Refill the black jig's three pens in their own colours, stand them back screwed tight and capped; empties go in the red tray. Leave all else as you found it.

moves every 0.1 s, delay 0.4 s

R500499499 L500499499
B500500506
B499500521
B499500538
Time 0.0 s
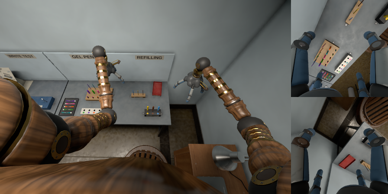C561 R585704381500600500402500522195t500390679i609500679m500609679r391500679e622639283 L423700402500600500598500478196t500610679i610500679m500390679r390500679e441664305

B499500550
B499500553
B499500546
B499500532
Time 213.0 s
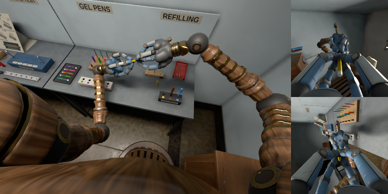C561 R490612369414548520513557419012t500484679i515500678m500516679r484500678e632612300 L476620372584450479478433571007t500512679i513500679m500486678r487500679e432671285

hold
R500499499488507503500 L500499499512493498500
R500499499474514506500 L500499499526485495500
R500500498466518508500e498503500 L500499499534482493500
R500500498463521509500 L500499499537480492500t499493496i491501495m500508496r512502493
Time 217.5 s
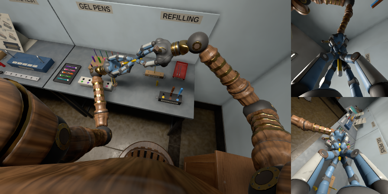C561 R490612369414548518514487598005t500488679i513500678m501512679r488500678e625623299 L476620372587453486541586470007t500513679i513500679m500487678r487500679e436672282

R501499499539478491500e504494501 L500499500461522509500e494498506
R501499498539478492500m498490494r510498495 L500499499461522508500
R501498498540478492500e503495501 L499499499460522508500
R501499499541478491500 L500500499460522509500
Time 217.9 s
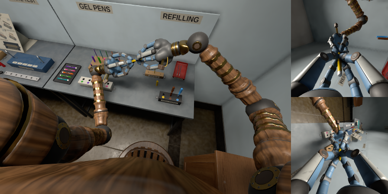C561 R490612369414548518478434572005t500488679i513500678m501512679r488500678e626621299 L476620372588455484512553416007t500513679i513500679m500487678r487500679e435671283

R501499499541477491500 L500500499460522509500
R501498498541477491500e503495501 L500500499459523509500
R501498498541478491500 L500499500459523509500
R501499499540478492500e503495501 L499499500460522508500
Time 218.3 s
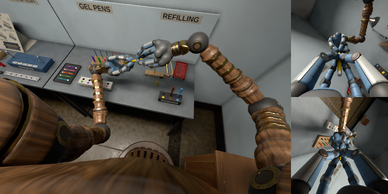C561 R490612369414548518453412510005t500488679i513500678m500512678r488500679e628619299 L476620372588456481476495403007t500513679i513500679m500487678r487500679e433671285

R501499499539478492500 L499500499460522508500
R501499498539478491500 L500500499461522508500
R501499498540478491500e501496501 L500499499461521508500
R501499498540478492500 L499500499461521509500
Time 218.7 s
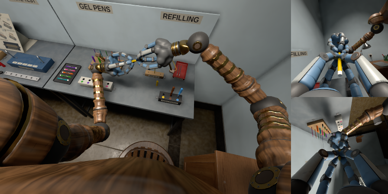C561 R490612369414548519451435442005t500488679i513500678m500512678r488500679e629617300 L476620372586455478452437439007t500513679i513500679m500487678r487500679e432670286

R501499498539478492500e502496500 L500500499461522509500
R501499498539478491500 L500500499461522508500t499492496i489500494
R501498499538479492500 L499500499462521508500
R500499499534481493500e501498501 L499500499466519507500
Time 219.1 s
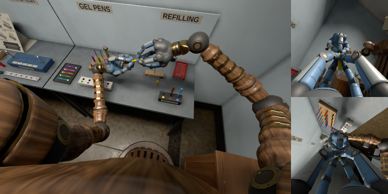C561 R490612369414548519473489404005t500488679i513500678m500512678r488500679e630616299 L476620372585453478452412503007t500513679i513500679m500487678r487500679e432670286

R500499498527485494500 L500499498473515506500
R502498498515492497500 L500499498486508503500
R503498498
R502498498500500500500 L500499499500500500500t499493496i491500495m499506497r510501494
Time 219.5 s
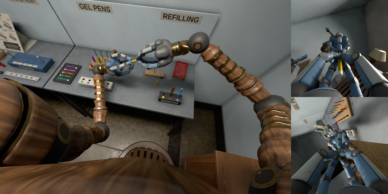C561 R490612369414548519506545411005t500488679i513500678m500512678r488500679e631614300 L476620372584450479473427563007t500513679i513500679m500487678r487500679e432671285

R501499498 Lt499494497i492500496m499505498r510501495
hold
Ri490502495m499491495r511498494 Lm500506497
R502498499
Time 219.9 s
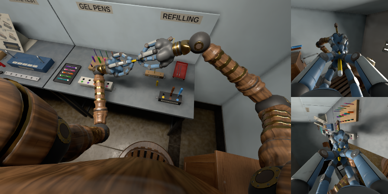C561 R491611369414548519513556418005t500488679i513500678m500512678r488500679e631614299 L476620372584450479480436574007t500513679i513500679m500487678r487500679e432671285

R508494498
R516490496499499500500
R527484494498498500500
R535487496496499499500e517489488
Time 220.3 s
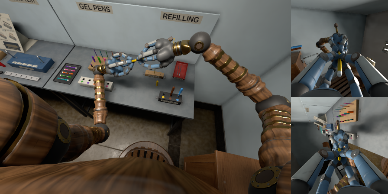C561 R492611369414548519513556418005t500488679i513500678m500512678r488500679e632614299 L476620372584450479480436574007t500513679i513500679m499486679r487500680e432671285

R539505501487505494500e518480492
R538525506479511489500e516474498
R533539510475515485500e511471505
R529546512474519483500e506470511
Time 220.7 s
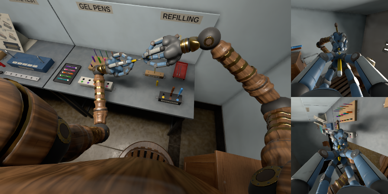C561 R505607367415550516514550415005t500488679i513500678m500512678r488500679e638611295 L476620372584450479480435574007t500513679i513500679m499486679r487500680e432671285

R527548512476521482500e501471515
R527548512478523482500e498474516
R527547512480525482500e494477518
R527548512482525481500e490479521
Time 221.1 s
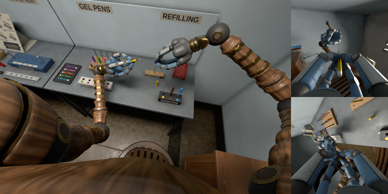C561 R520626372432573512497513401005t500488679i513500678m500512678r488500679e643599295 L476620372584450479480436574007t500513679i513500679m499486679r487500680e432671285

R527548512485526481500e487482522
R526548512487528481500e483487523
R526548512489529480500
R525548512491528481500
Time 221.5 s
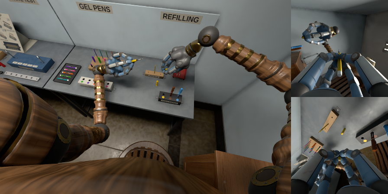C561 R532645377454589508465491407005t500488679i513500678m500512678r488500679e641590302 L476620372584450479480435574007t500513679i513500679m499486679r487500680e432671285

R521547510494524484500
R514543507497517488500e480509515
R507532503499509493500e486507510
R501519500500503497500e491508505
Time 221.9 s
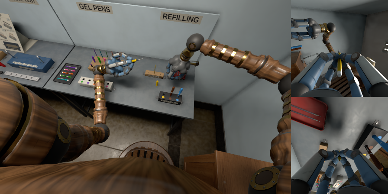C561 R545668383484599504427491433005t500488679i513500678m500512678r488500679e634587311 L476620372584450479480436574007t500513679i513500679m499486679r487500680e432671285

R499507499501501499500
R499501499
R500499499 Lt499494497m500507496
Ri490500494m500491496r511499493
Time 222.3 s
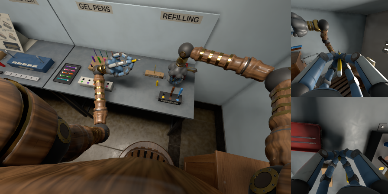C561 R549682385496600502416498446005t500488679i513500678m500512678r488500679e628591315 L476620372584450479480436574007t500513679i513500679m499486679r487500680e432671284

R500500499500500499500
R499503499500500498500
R499506499500500496500
R499507499500500496500
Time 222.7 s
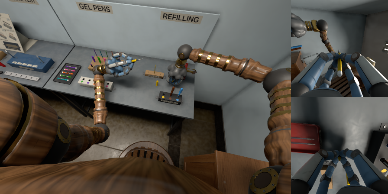C561 R549683385496600503415498447005t500488679i513500678m500513679r488500678e628591315 L476620372584450479480436574007t500513679i513500679m499486679r487500680e432671285

R498506499500500496500t500505497i493501496m499494496r507499496
R499503499t500501499i498500499m500499499r502500499
Rt500499500i501500500m500501500r499500500
Rt500499500i501500500m500501500r499500500
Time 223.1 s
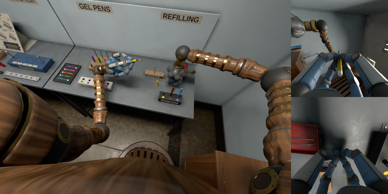C561 R549685385501600502415502447005t500488679i513500678m501513679r488500678e625591317 L476620372584450479480436574007t500513679i513500679m499486679r487500680e432671285

Rt500498500i502500500m500502500r498500500
Rt500498500i502500500m500503500r498500500
Rt500496500i504500500m500504500r496500500
Ri503500500m500504500
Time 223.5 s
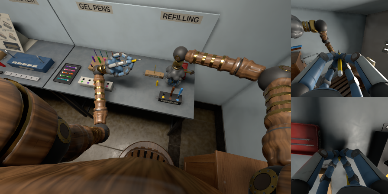C561 R549686385503600502416504447008t500486679i515500679m501514679r487500679e624591318 L476620372584450479480435574007t500513679i513500679m499486679r487500680e432671285

Rr497500500
hold
R500497499
R500490499
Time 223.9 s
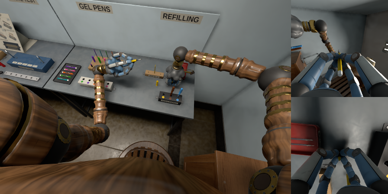C561 R549686385503600502416504447016t500482679i518500679m501518679r483500678e624591318 L476620372584450479480436574007t500513679i513500679m499486679r487500680e432671285

R499478499500500501500
R496462497500500503500r499500500e507482500
R491451494501501507500e512481496
R481447490502502514500e518492487
R473449486503503520500e522503480
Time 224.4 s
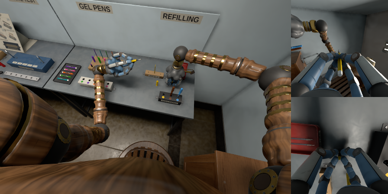C561 R549683385503600502416504447018t500482679i518500679m501519679r482500679e625589317 L476620372584450479480436574007t500513679i513500679m499486679r487500680e432671284

R470450485503504523500
R470451485502504523500
R469450485502503524500
R468450485502503524500e512522479
